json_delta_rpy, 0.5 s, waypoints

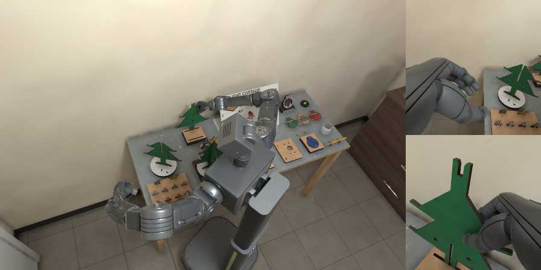R 565 -345 999, 23 44 -87, 93 -35 7, 2, tips 13 32 104, 18 47 106, 3 46 105, -10 41 103, -23 43 92. L 372 313 1219, -6 -64 -76, -100 9 0, 27, tips 13 -20 105, 18 -59 106, 4 -59 105, -10 -59 102, -23 -61 92. Base. Camera -203 614 2436, 35 -48 -80, -76 -65 5

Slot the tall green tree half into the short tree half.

{"right": {"position": {"x": 0.0, "y": 0.0, "z": 40.0}, "rotation": {"roll": 0.5, "pitch": 0.1, "yaw": 0.0}, "grip": 0.00, "thumb": {"thumb_x": 0.9, "thumb_y": 9.4, "thumb_z": -3.2}, "index": {"index_x": -0.6, "index_y": -6.3, "index_z": -2.1}, "middle": {"middle_x": 0.1, "middle_y": -2.9, "middle_z": -1.0}, "ring": {"ring_x": 0.0, "ring_y": 0.5, "ring_z": -0.1}, "little": {"little_x": 0.0, "little_y": -0.1, "little_z": 0.0}}, "left": {"position": {"x": -0.5, "y": 0.8, "z": -0.7}, "thumb": {"thumb_x": 0.0, "thumb_y": -0.1, "thumb_z": 0.0}, "index": {"index_x": 0.0, "index_y": -0.8, "index_z": -0.6}, "middle": {"middle_x": 0.0, "middle_y": -0.1, "middle_z": 0.0}, "ring": {"ring_x": 0.1, "ring_y": 0.6, "ring_z": 0.0}, "little": {"little_x": 0.0, "little_y": -0.2, "little_z": 0.0}}, "base": {"forward": 0.0, "left": -0.1, "turn_left": 0.0}}
